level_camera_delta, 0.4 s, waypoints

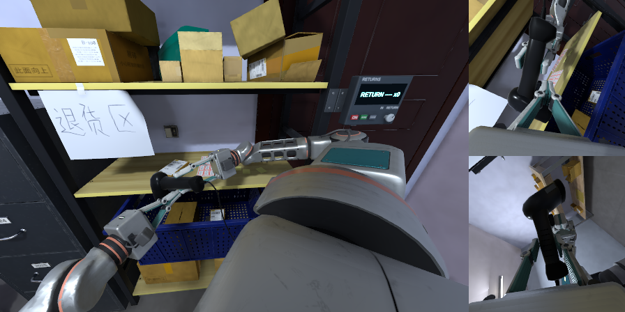R -158 285 395, -77 7 -63, 27 93 -23, 39. L -193 338 394, 36 0 93, 32 94 -13, 0. Camera 434, 0 45 89, 100 0 0

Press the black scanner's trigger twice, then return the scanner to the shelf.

R500500500500500500490 L494483503500500500501
